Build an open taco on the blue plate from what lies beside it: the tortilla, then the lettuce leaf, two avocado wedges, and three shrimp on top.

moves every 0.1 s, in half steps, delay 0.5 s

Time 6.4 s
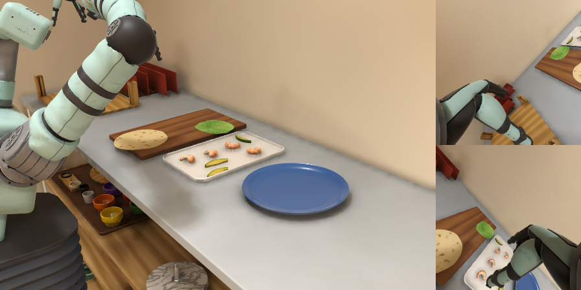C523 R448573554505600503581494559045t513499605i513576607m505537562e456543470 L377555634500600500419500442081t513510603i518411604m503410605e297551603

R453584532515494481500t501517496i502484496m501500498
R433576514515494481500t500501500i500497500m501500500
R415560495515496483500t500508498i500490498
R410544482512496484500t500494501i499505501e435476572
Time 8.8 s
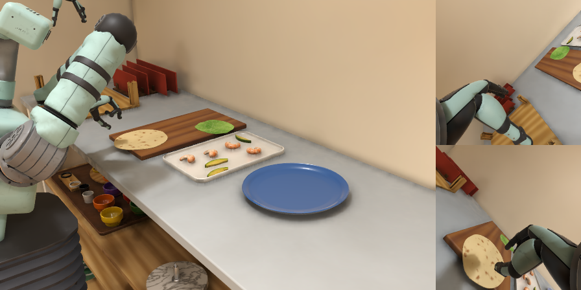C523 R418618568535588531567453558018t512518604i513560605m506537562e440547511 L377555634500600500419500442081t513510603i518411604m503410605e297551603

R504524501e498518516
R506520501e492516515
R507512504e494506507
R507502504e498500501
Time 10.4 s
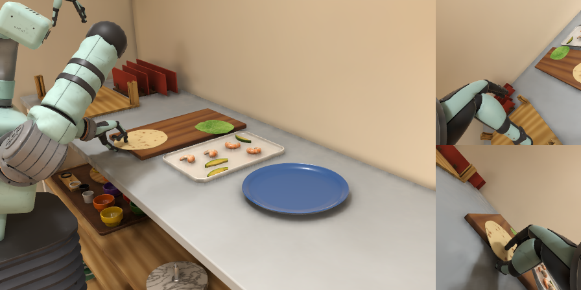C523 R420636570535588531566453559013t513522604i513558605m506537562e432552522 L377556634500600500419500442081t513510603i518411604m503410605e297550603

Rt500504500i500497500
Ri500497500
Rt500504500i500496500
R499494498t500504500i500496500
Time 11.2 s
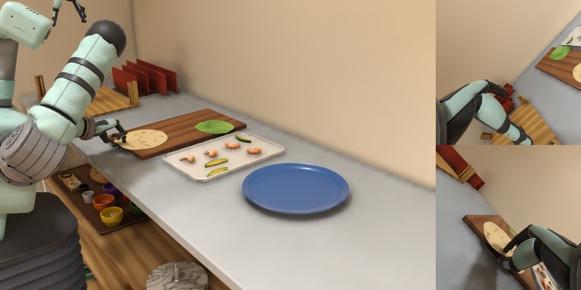C523 R420636570535588532566453558002t513530604i513551605m506537562e432551522 L377555634500600500419500442081t513510603i518411604m503410605e297550603

R516420510t499505500i500495500
R519408513t499507500i500494499
R519404513i501493498
R517406513t500506498i501494498
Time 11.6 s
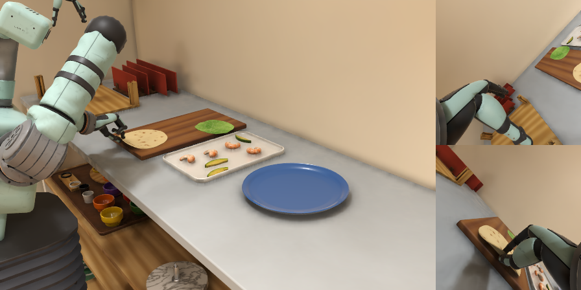C523 R421630571535588532566453558000t513533605i514547605m506537562e432549519 L377555634500600500419500442081t513510603i518411604m503410605e297550603

R516422510t501512496i502488496m500500499e513488458
R511442507t501516495i503483494m500500497
R506468501t501517495i503483494
Rm500500497
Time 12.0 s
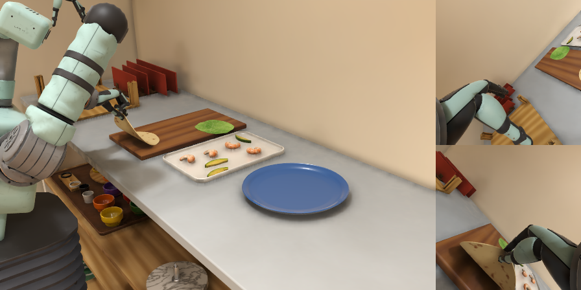C523 R424612574535588532566453558000t513534606i513547607m506537562e436541507 L377555634500600500419500442081t513510603i518411604m503410605e297550603

R499496498m500500497
hold
Rm500500497
hold
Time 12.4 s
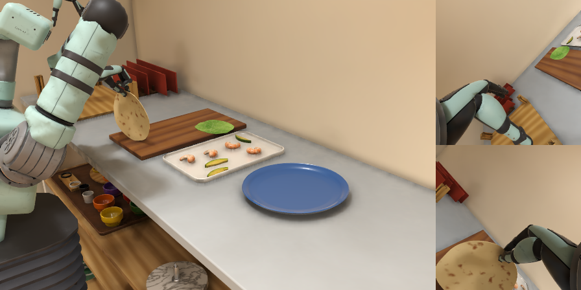C523 R427598576535588532566453558000t514535606i515547607m506537560e439537497 L377555634500600500419500442081t513510603i518411604m503410605e298551603

Rm500500497
hold
Rm500500498
Rm500500498
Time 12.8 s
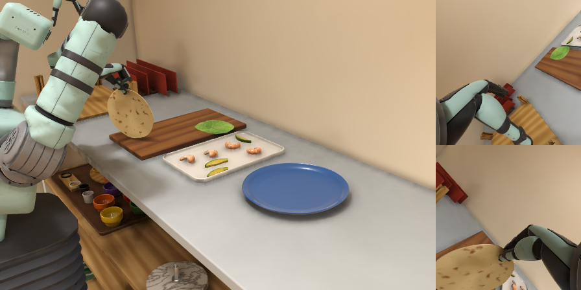C523 R427597577535588532566453558000t514535606i515547607m506538557e439536496 L377555634500600500419500442081t513510603i518411604m503410605e297551603

hold
hold
hold
hold
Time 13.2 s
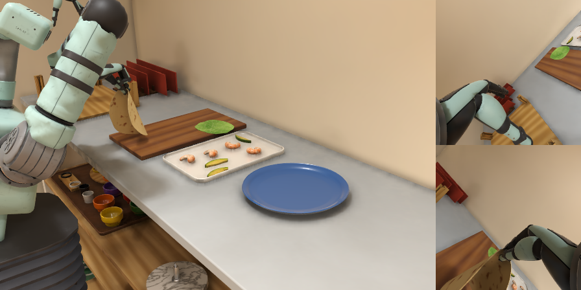C523 R427597576535588532566453558000t514535606i515547607m506538555e439536496 L377555634500600500419500442081t513510603i518411604m503410605e297551603

hold
hold
hold
hold
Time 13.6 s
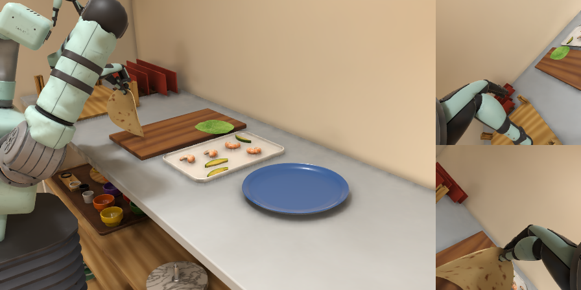C523 R427597577535588532566453558000t514535606i515547607m506538553e439536496 L377555634500600500419500442081t513510603i518411604m503410605e297551603

hold
hold
hold
hold
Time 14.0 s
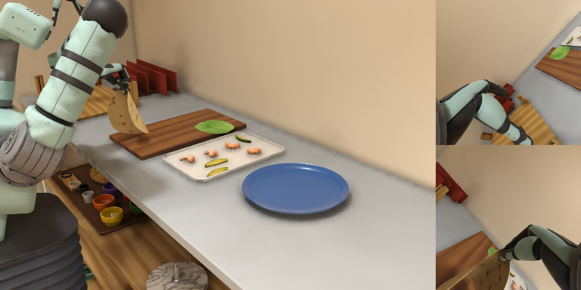C523 R427597577535588532566453558000t514535606i515547607m506538553e439536496 L377555634500600500419500442081t513510603i518411604m503410605e297551603

hold
hold
hold
hold
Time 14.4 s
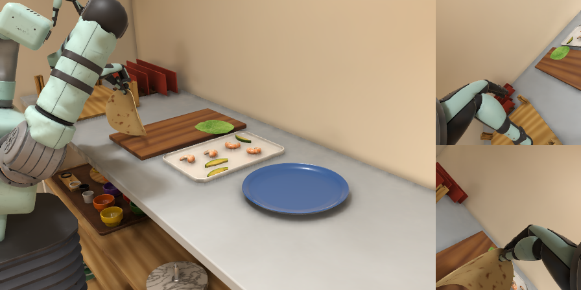C523 R427597577535588532566453558000t514535606i515547607m506538553e439536496 L377555634500600500419500442081t513510603i518411604m503410605e297551603

hold
hold
hold
hold
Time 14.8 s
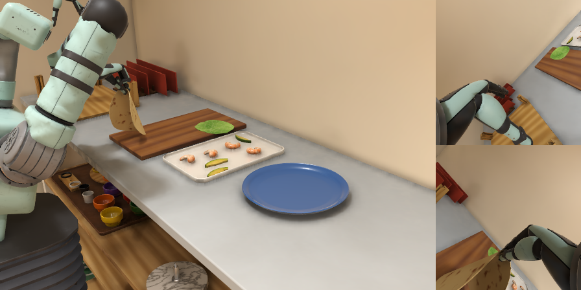C523 R427597577535588532566453558000t513535606i515547607m506538553e439536496 L377555634500600500419500442081t513510603i518411604m503410605e297551603

hold
hold
hold
hold
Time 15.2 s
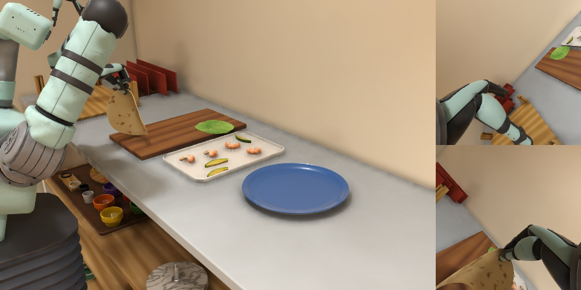C523 R427597577535588532566453558000t513535606i515547607m506538553e439536496 L377555634500600500419500442081t513510603i518411604m503410605e297551603

hold
hold
hold
hold
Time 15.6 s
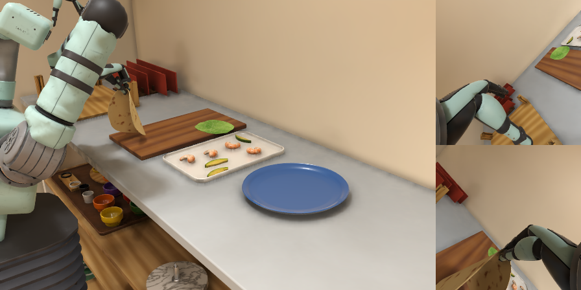C523 R427597577535588532566453558000t513535606i515547607m506538553e439536496 L377555634500600500419500442081t513510603i518411604m503410605e297551603

hold
hold
hold
hold
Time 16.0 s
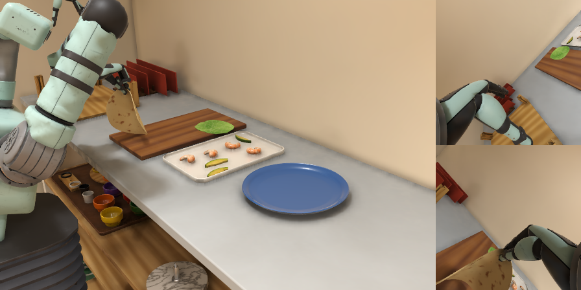C523 R427597577535588532566453558000t513535606i515547607m506538553e439536496 L377555634500600500419500442081t513510603i518411604m503410605e297551603

hold
hold
hold
hold
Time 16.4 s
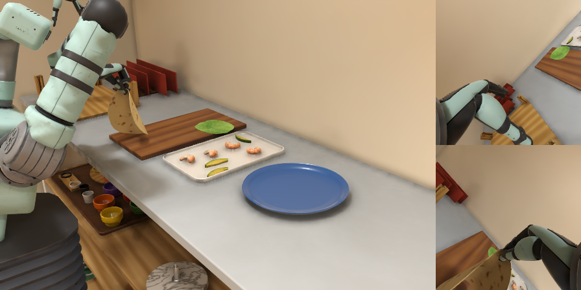C523 R427597577535588532566453558000t513535606i515547607m506538553e439536496 L377555634500600500419500442081t513510603i518411604m503410605e297551603

hold
hold
hold
hold
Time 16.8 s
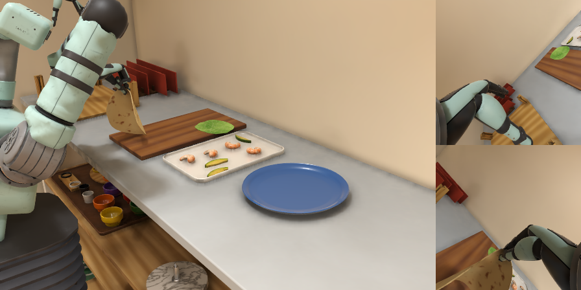C523 R427597577535588532566453558000t513535606i515547607m506538553e439536496 L377555634500600500419500442081t513510603i518411604m503410605e297551603

hold
hold
hold
hold
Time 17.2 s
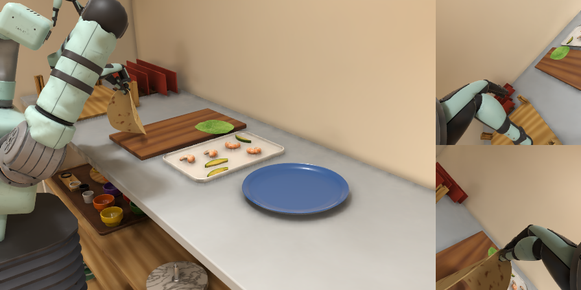C523 R427597577535588532566453558000t513535606i515547607m506538553e439536496 L377555634500600500419500442081t513510603i518411604m503410605e297551603

hold
hold
hold
hold
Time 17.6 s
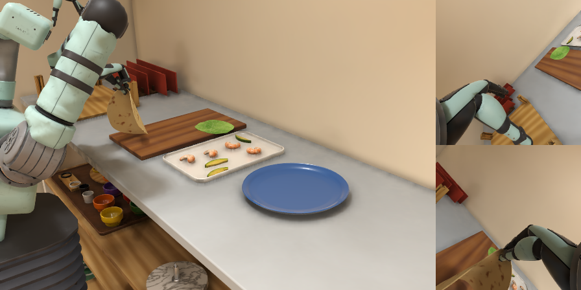C523 R427597577535588532566453558000t513535606i515547607m506538553e439536496 L377555634500600500419500442081t513510603i518411604m503410605e297551603

hold
hold
hold
R521496481500506500500
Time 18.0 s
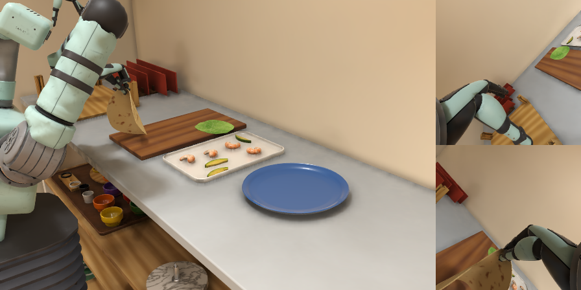C523 R427597577535588532566453558000t513535606i515547607m506538553e439536496 L377555634500600500419500442081t513510603i518411604m503410605e297551603

R547494462500512502500
R565494446498518501500
R578494435498522501500
R583494432498522501500
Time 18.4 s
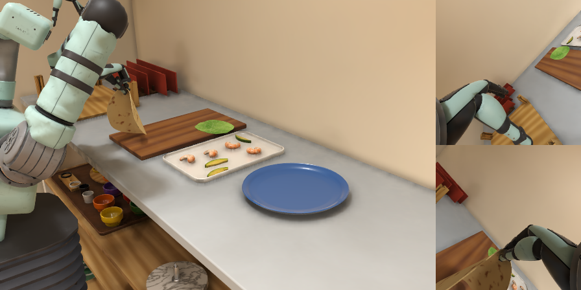C523 R427597577535588532566453558000t513535606i515547607m506538553e439536496 L377555634500600500419500442081t513510603i518411604m503410605e297551603

R583494432498524500500
R583494432500524500500
R585494433500524502500
R585496433500524502500
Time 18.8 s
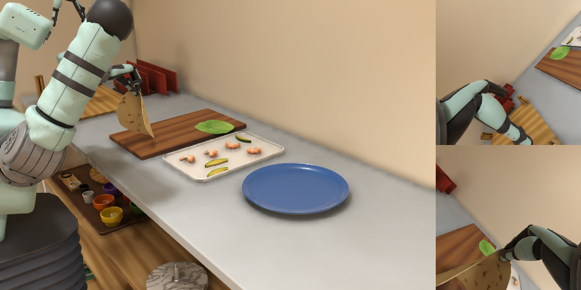C523 R439597568537589527572454552000t514535606i515547607m506538553e443536490 L377555634500600500419500442081t513510603i518411604m503410605e297551603

R583496432498524501500
R585496433498524500500e531534444
R585496433500524500500e530538446
R585498433500524500500
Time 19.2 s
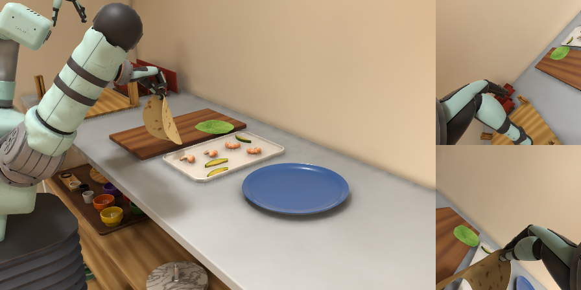C523 R458596555540589520580455539000t514536606i515547607m506538553e449538475 L377555634500600500419500442081t513510603i518411604m503410605e297551603

R583496432500524500500
R583496432500524502500e515538456
R585496433500524502500e516538461
R585498433500524500500
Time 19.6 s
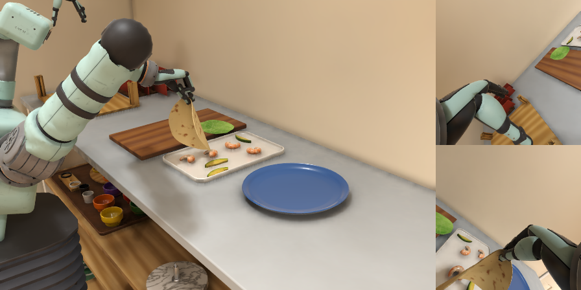C523 R478596541542590512587457525000t514536606i515547607m506538553e456543461 L377555634500600500419500442081t513510603i518411604m503410605e297551603

R584496435500524500500
R582496434498522500500
R582496434498522500500
R584496434500522500500
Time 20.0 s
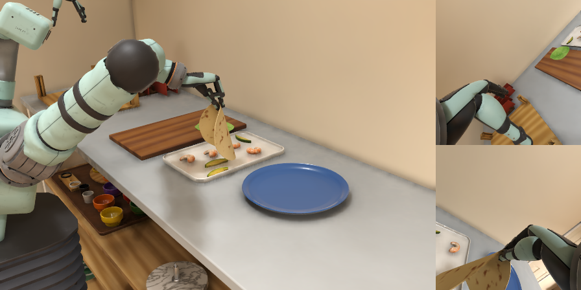C523 R497596527541591505591459509000t514536606i515547607m506538553e459551450 L377555634500600500419500442081t513510603i518411604m503410605e297551604

R584496435500522500500
R584494434500522500500
R582494434500524500500
R582496434500524500500
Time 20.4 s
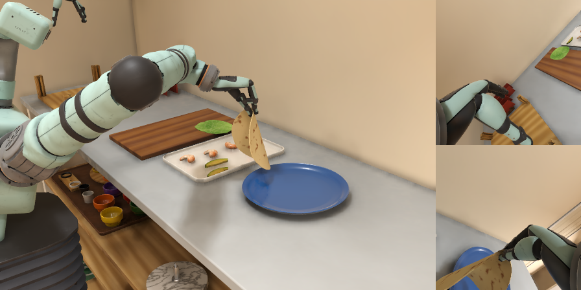C523 R517596513540592497591460493000t514536606i515547607m506538553e461556443 L377555634500600500419500442081t513510603i518411604m503410605e297551603

R584496434500524500500
R584494436500524498500
R577498441500522498500
R540516465500516498500
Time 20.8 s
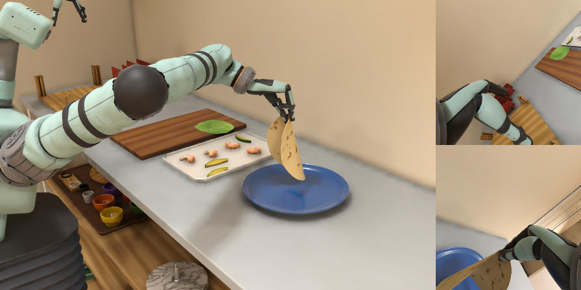C523 R536596500537592491590461478000t514536606i515547607m506538553e463560441 L377555634500600500419500442081t513510603i518411604m503410605e297551603

R498534493500510498500
R468540515
R452538529
R445536532
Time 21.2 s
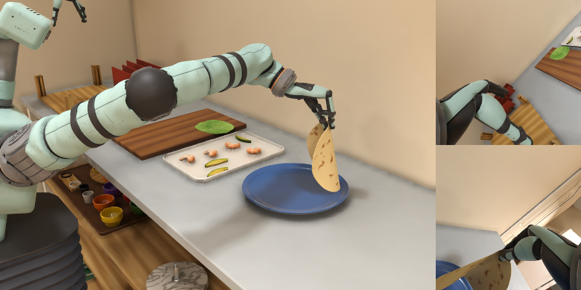C523 R555596486534593484585463462000t514536606i515547607m506538553e466562447 L377555634500600500419500442081t513510603i518411604m503410605e297551603

R445536532
R447538532
R450542529
R452544527
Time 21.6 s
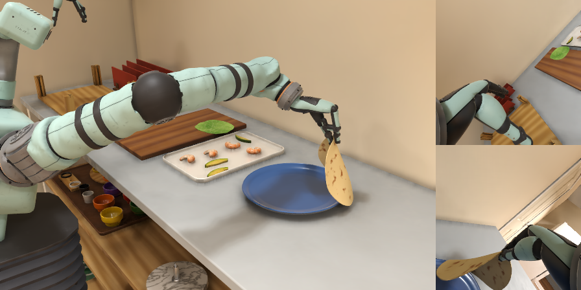C523 R554604485533593482582463456000t514536606i515547607m506538553e468565449 L377555634500600500419500442081t513510603i518411604m503410605e297551603

R454542526e507498522
R457542524
R462542521
R467542518
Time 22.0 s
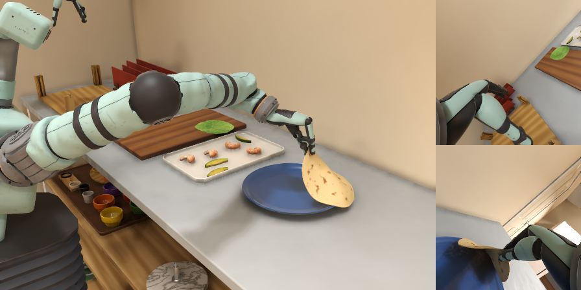C523 R542613492534592482581462456000t514536606i515547607m506538553e468564448 L377555634500600500419500442081t513510603i518411604m503410605e297551603

R469540515
R472534514
R476526513
R486514507
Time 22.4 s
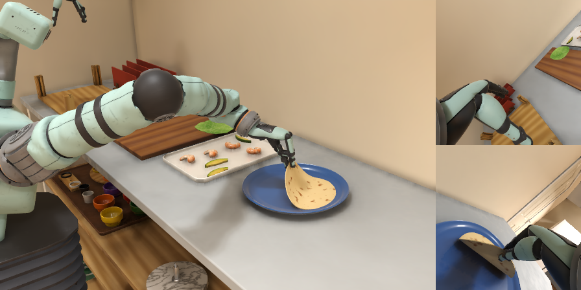C523 R533624497534593482582462456000t514536606i515547607m506538553e468564450 L377555634500600500419500442081t513510603i518411604m503410605e297551603

hold
hold
R499496498
hold
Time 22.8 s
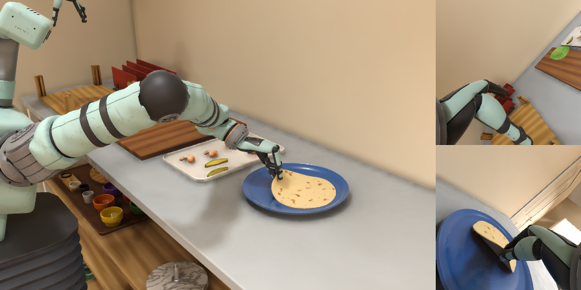C523 R526632500533593482582462456000t514536606i515547607m506538553e470566454 L377555634500600500419500442081t513510603i518411604m503410605e297551603

Rt500508497i501490496m500500501
Rt499492500i499503499m500500504
Rt499487499i498512499m500500506
Rt499482499i498514499
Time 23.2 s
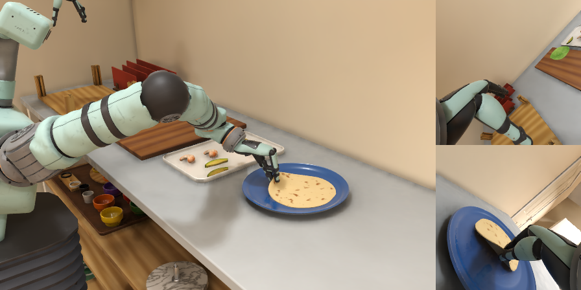C523 R525634501533593482582463456000t514536606i515547607m506538553e471567456 L377555634500600500419500442081t513510603i518411604m503410605e297551603

Rt499487499m500500503
Ri500505500
Ri500501500m500500502
hold
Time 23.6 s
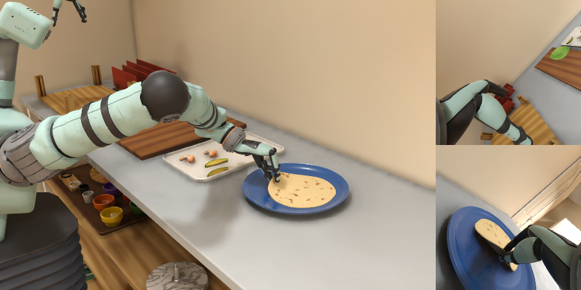C523 R525634501533593482582463456000t513533606i514548606m506538556e471567456 L377555634500600500419500442081t513510603i518411604m503410605e297551603

Rm500499503
Rm500499501
Rm500499501
hold
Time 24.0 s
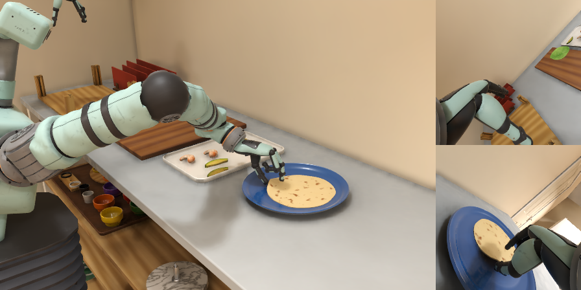C523 R525634501533593482582463456019t512518605i513561605m506538560e471567456 L377555634500600500419500442081t513510603i518411604m503410605e297551603

hold
R496496499
R489494503
R481490510
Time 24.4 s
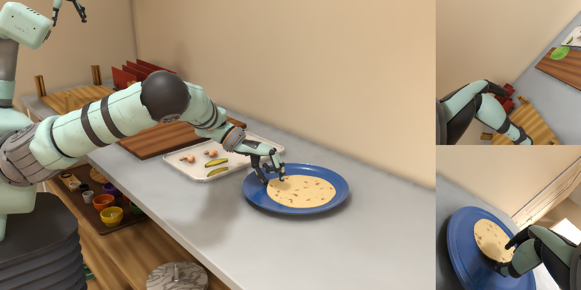C523 R525634501533593482582463456019t512517605i513561605m506537562e471567456 L377555634500600500419500442081t513510603i518411604m503410605e297551603

R479478511
R481462510
R481452518500496502500
R481448528499490504500
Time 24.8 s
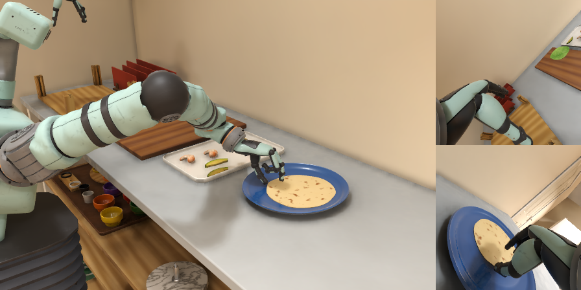C523 R525634501533593482582463456019t512517605i513561605m506536562e471566456 L377555634500600500419500442081t513510603i518411604m503410605e297551603

R480454547503480505500
R476464564504470507500
R476474570504466509500
R476480570503466511500
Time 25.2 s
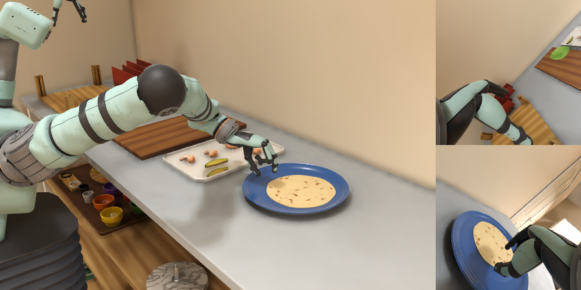C523 R521628504533593483582463457019t512517605i513561605m506536562e469564456 L377555634500600500419500442081t513510603i518411604m503410605e297551603

R475482576501466511500
R471486583500466510500
R469490591500466510500
R468492593501466511500
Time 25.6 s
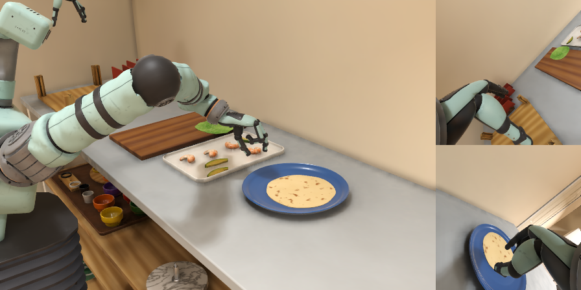C523 R515619515531594490590467471019t512517605i513561605m506536562e467559457 L377555634500600500419500442081t513510603i518411604m503410605e297551603

R469494589501466511500
R472494586500466510500
R472494586500466510500
R472496588501464511500
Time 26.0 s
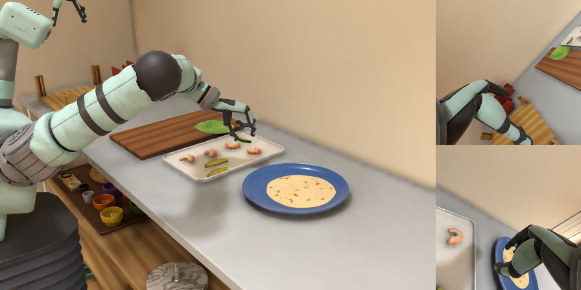C523 R509617533525597496597475496019t512517605i513561605m506536562e467558463 L377555634500600500419500442081t513510603i518411604m503410605e297551603

R471494590501464511500
R471494590501466511500
R472492586501466511500
R473492584500466510500
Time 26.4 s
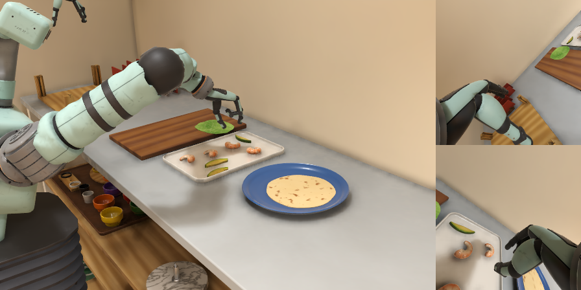C523 R501616553518598500596483521019t512517605i513561605m506536562e468559473 L377555634500600500419500442081t513510603i518411604m503410605e297551603

R474492580498466510500
R475492574496466507500
R481492559499474506500
R488494540499482504500
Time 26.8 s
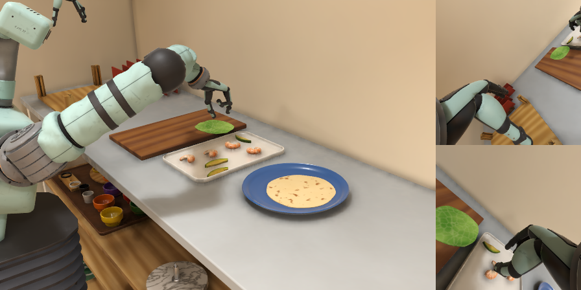C523 R494615573509600502589491545019t512517605i513561605m506536562e468562485 L377555634500600500419500442081t513510603i518411604m503410605e297551603

R492494523500488502500
R496496509
R498496501502498500500
hold
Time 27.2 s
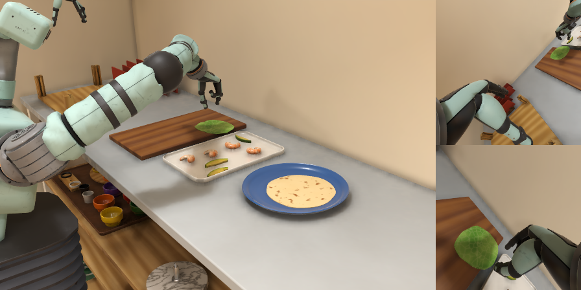C523 R487614591502600500575499566019t512517605i513561605m506536562e465566498 L377555634500600500419500442081t513510603i518411604m503410605e297551603

hold
hold
R499522498
R498548500
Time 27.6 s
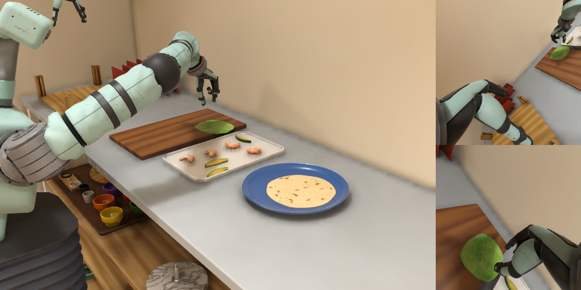C523 R486613596500600499570500571019t512517605i513561605m506536562e463568504 L377555634500600500419500442081t513510603i518411604m503410605e297551603

R498562500
R500562500
R498550500
R499536498
